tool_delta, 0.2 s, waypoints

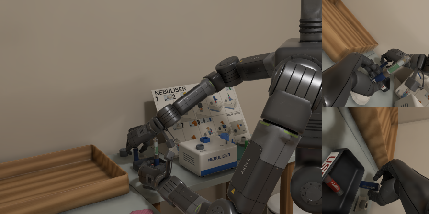R -122 542 1446, -19 76 62, -95 1 -31, 15, tips 15 26 124, 16 69 125, 6 43 73, -10 40 65, -22 39 59. L -41 526 1260, 23 10 97, 97 0 -24, 14, tips 15 -31 125, 24 -60 126, 6 -60 125, -10 -43 56, -22 -42 51. Base. Camera 600, -1 25 97, 100 5 0

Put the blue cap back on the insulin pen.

R501500507500500500498t500500500i500500500m500500500r500500500l501500501 L499501500500500500486t502485496i498508497m499506497r500500500l501501501
